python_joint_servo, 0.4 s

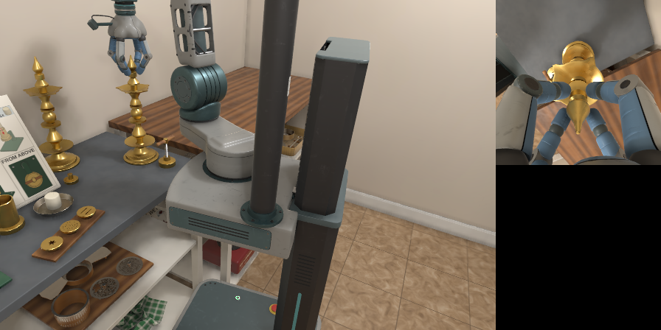R joints 35 -11 0 102 0 78 59, 492 -227 282, 0 0 -100, 11 -99 0, 35, tips 0 -27 157, 27 0 157, 0 27 158, -26 0 157. Torso joints 593. Base. Camera -184 729 579, 24 -84 -49, -95 -30 6
arm.servo_j([0.604, -0.185, 0.001, 1.777, 0.008, 1.364, 1.034])
arm.gripper.move(0.035)
arm.move_thumb(0.000, -0.027, 0.157)
arm.move_index(0.027, 0.000, 0.157)
arm.move_middle(0.000, 0.027, 0.158)
arm.move_ring(-0.026, 0.000, 0.157)
torso.move(0.593)
base.move(0.000, 0.000, 0.000)

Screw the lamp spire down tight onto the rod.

arm.servo_j([0.750, -0.398, 0.030, 1.742, 0.000, 1.374, 0.197])
